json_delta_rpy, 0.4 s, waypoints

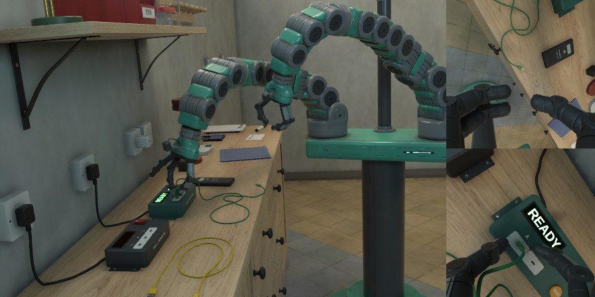R 857 -468 878, 23 -28 -93, -34 -92 19, 67, tips 0 -24 146, 12 96 134, -12 25 147. L 614 -256 1008, -13 -33 -93, -25 -90 36, 22, tips 0 20 130, 12 -19 130, -12 -19 131. Camera 1986 240 1279, -88 -42 -22, -42 91 -8

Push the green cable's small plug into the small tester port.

{"right": {"position": {"x": 8.0, "y": 2.1, "z": 25.5}, "grip": 0.53, "thumb": {"thumb_x": 0.0, "thumb_y": 0.5, "thumb_z": 0.0}, "index": {"index_x": 0.0, "index_y": 0.0, "index_z": -0.1}, "middle": {"middle_x": 0.0, "middle_y": 0.2, "middle_z": -0.4}}, "left": {"position": {"x": 4.0, "y": -2.1, "z": -6.9}, "rotation": {"roll": 0.9, "pitch": -1.4, "yaw": -1.3}, "grip": 0.12, "thumb": {"thumb_x": 0.0, "thumb_y": -3.9, "thumb_z": -1.5}, "index": {"index_x": 0.0, "index_y": 2.4, "index_z": -0.5}, "middle": {"middle_x": 0.0, "middle_y": 2.0, "middle_z": 0.0}}}
